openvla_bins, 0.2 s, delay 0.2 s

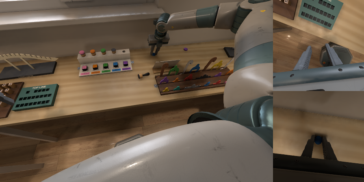R 134 -294 803, -5 26 96, 99 -13 8, 27. L -510 57 389, 0 52 85, 77 -54 33, 50. Base. Camera 547, 0 -53 -85

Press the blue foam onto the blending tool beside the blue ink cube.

103 117 102 128 128 128 52 128 128 128 128 128 128 99 128 128 128
